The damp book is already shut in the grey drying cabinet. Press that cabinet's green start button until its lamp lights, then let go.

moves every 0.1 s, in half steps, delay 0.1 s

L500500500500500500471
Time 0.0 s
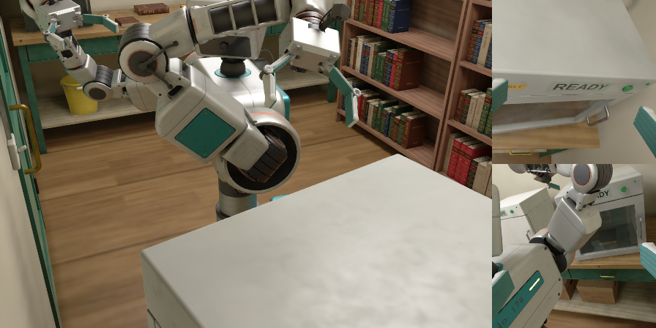C529 R400585576572519433431508428144e376645657 L528585452499556417407469480144e448573502

L492504500502498498500
L480508499504496498460
L454516494508490494460
L422526489512484490460
L397538482515480487460
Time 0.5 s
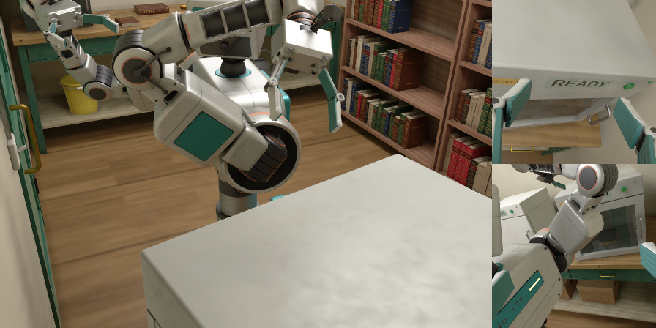C529 R400584576572519433431508428144e376645657 L524587452503559419407471476098e445577501

L379546475517476487460e401662464
L375550469515476487466e413676465
L377552463511476486460e431682465
L380554455505476486466
L382554446501476484500
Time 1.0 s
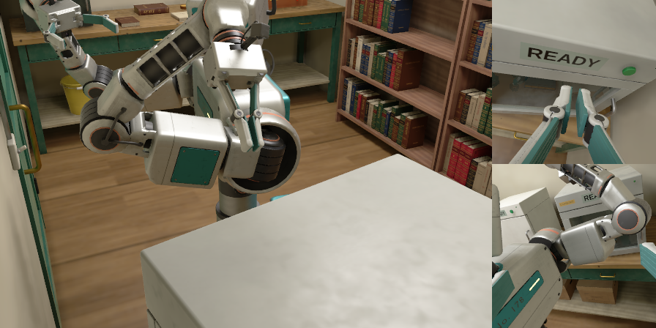C529 R400585576572519433431508428144e376645657 L500596447523564427411484458000e426609494

L390556432499476484500
L401556420495476482500
L419556405491476480500e528660445
L438554394489476478500e544648438
L464548393487478477500e557624432
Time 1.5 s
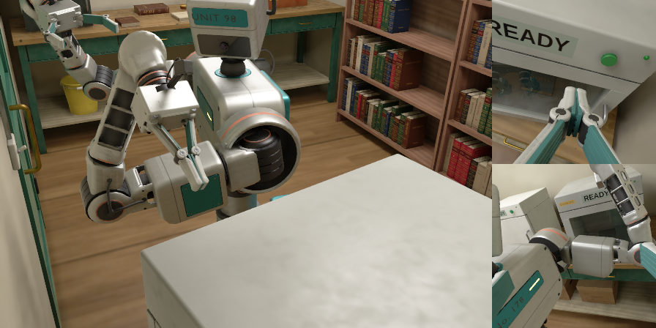C529 R400585576572519433431508428144e376645657 L478608431545557431419494442000e424647485

L490540402487482477500
L507526422489486482500
L516516447492492488500
L513506468494496494500
hold
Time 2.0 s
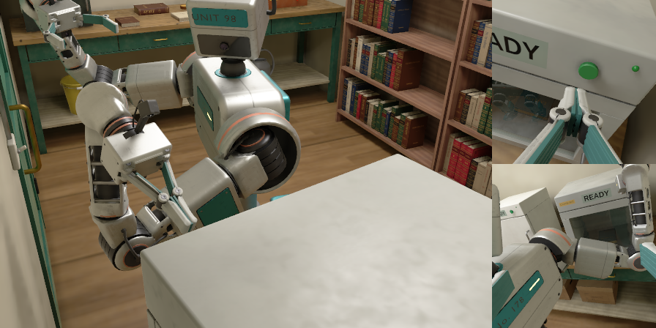C529 R400585576572519433431508428144e376645657 L477615414560545434426500433000e436668471

hold
hold
hold
L509506482
L517512465
L524514457
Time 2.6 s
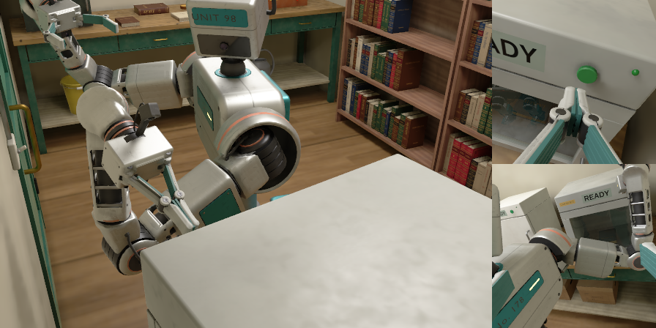C529 R400585576572519433431508428144e376645657 L477615413560544433426500433000e438669469

L524512459
L519506471e515504485
L515502479e506500494
L511500482e502496496
L509500484
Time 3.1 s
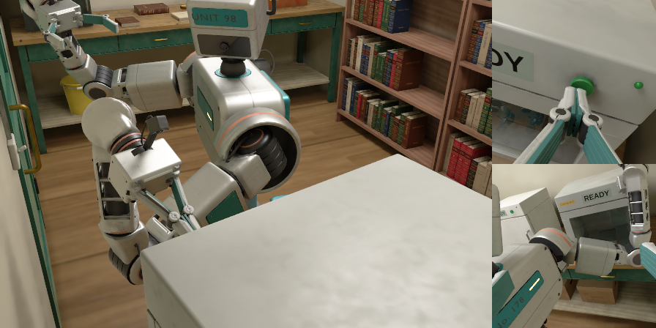C529 R400585576572519433431508428144e376645657 L482617405560544434426500433000e443671464

L508500488
L508500488
hold
hold
hold
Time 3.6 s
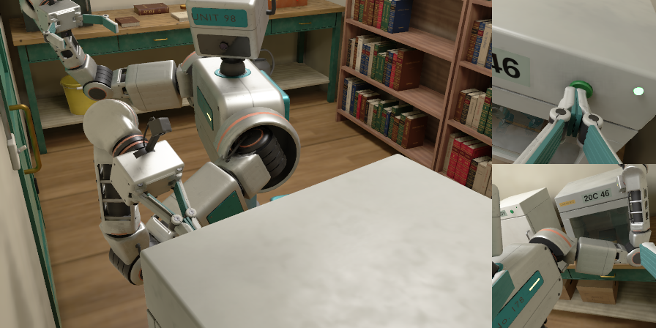C529 R400585577572519433431508428144e376645657 L483617404560544434426500433000e443671463

hold
L496498506
L485494521
L468486545
L456478562500500498540
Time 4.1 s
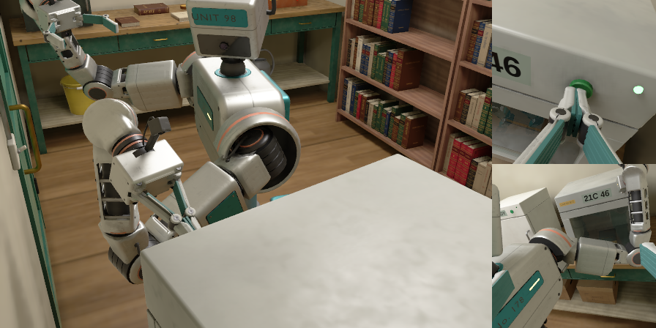C529 R400585576572519433431508428144e376645657 L482617405560544434426500433000e442670464

L451472568500498498540
L456470564500498500540
L466474551500498500540
L472476541500500500540
L481482529500500500540
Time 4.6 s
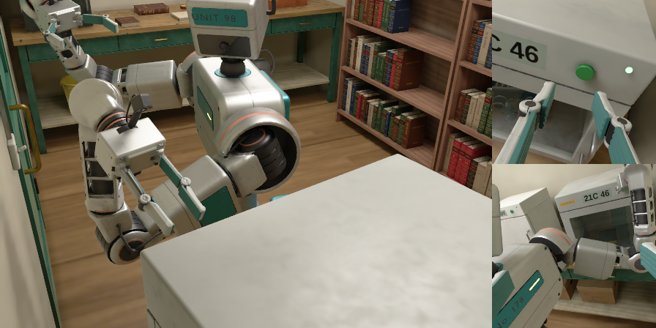C529 R400585576572519433431508428144e376645657 L474611417561544434426500432048e432666475

L485486519500500500540
L494494510500500500540
L498498502500500500540
L500500500500500500530
hold
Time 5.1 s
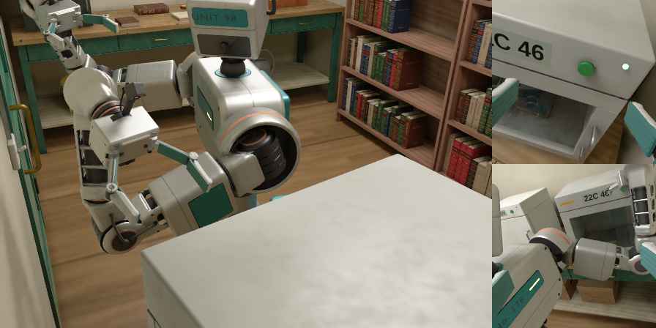C529 R400585576572519433431508428144e376645657 L471609421561544434426500433139e429663479

hold
hold
hold
hold
hold
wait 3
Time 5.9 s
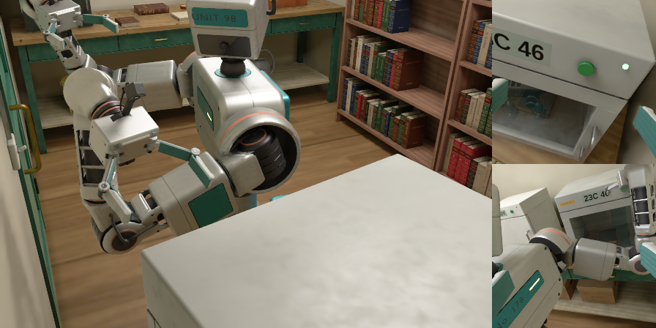C529 R400585576572519433431508428144e376645657 L471609421561544434426500433144e429663479

hold
hold
hold
hold
hold
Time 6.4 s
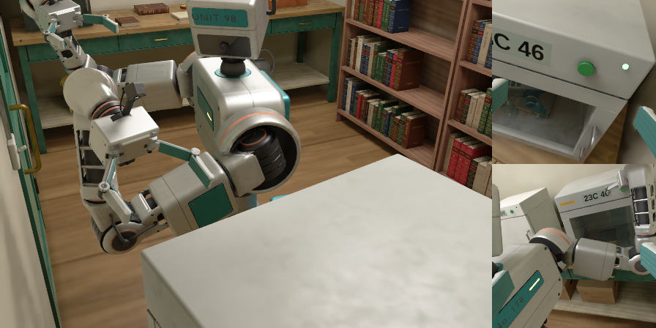C529 R400585576572519433431508428144e376645657 L471609421561544434426500433144e429663479

done
